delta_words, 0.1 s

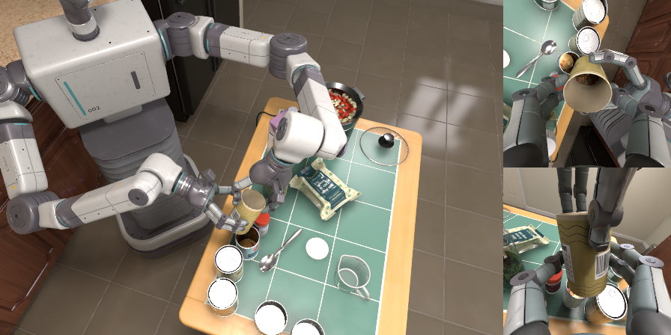R -11 785 368, 90 29 -32, -22 -32 -92, 56, tips 0 -38 145, 12 35 147, -12 35 147. L 8 747 378, -37 91 -18, -92 -38 -3, 53, tips 0 37 145, 12 -34 147, -12 -33 147. Camera 999, 1 84 54, 100 -1 0

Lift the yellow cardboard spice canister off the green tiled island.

R right 0 close 16t500521495i500483497m500483497 L right 0 close 14t500494501i500505501m500505500
